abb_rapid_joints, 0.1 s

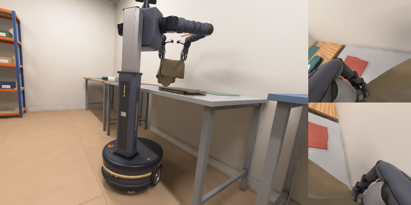R joints 96 47 -97 94 81 -48 27, 629 -162 1119, 3 9 -100, 89 44 7, 0, tips 14 35 125, 21 49 125, 5 51 126, -13 47 122, -28 49 109. L joints 108 15 -108 106 66 -88 120, 536 24 1120, 8 -3 -100, -89 -45 -6, 1, tips 19 -36 125, 22 -52 126, 5 -51 125, -13 -47 122, -27 -49 110. Torso joints 796. Base. Camera -1012 -653 879, 89 43 -16, 45 -89 8
T_ROB_R: MoveAbsJ [96.4,46.7,-97.5,93.8,80.8,-47.7,27.0], vmax, fine, tool0;
T_ROB_R: g_MoveTo 0.3;
T_ROB_R: Set_thumb [13.8,34.8,124.8];
T_ROB_R: Set_index [20.6,49.2,125.2];
T_ROB_R: Set_middle [4.6,51.2,125.9];
T_ROB_R: Set_ring [-12.9,47.5,121.6];
T_ROB_R: Set_little [-27.6,48.7,109.0];
T_ROB_L: MoveAbsJ [108.2,15.4,-107.8,106.3,65.5,-88.5,120.2], vmax, fine, tool0;
T_ROB_L: g_MoveTo 0.7;
T_ROB_L: Set_thumb [18.5,-35.9,124.6];
T_ROB_L: Set_index [22.1,-52.0,126.2];
T_ROB_L: Set_middle [4.8,-51.1,124.9];
T_ROB_L: Set_ring [-12.8,-47.1,122.2];
T_ROB_L: Set_little [-27.1,-48.9,109.7];
Set_torso [795.9];
Set_base [0.0,0.0,0.0];

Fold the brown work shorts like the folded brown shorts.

T_ROB_R: MoveAbsJ [98.7,46.3,-100.1,95.9,75.3,-48.8,37.3], vmax, fine, tool0;
T_ROB_R: Set_thumb [18.7,68.5,109.7];
T_ROB_R: Set_index [19.1,31.1,117.2];
T_ROB_R: Set_middle [4.9,41.2,120.5];
T_ROB_L: MoveAbsJ [108.3,18.4,-108.4,105.6,62.9,-83.2,113.3], vmax, fine, tool0;
T_ROB_L: g_MoveTo 0.0;
T_ROB_L: Set_thumb [18.9,-68.4,109.6];
T_ROB_L: Set_index [18.2,-29.9,115.9];
T_ROB_L: Set_middle [5.0,-43.0,120.6];
T_ROB_L: Set_ring [-12.8,-47.3,122.3];
Set_torso [797.3];
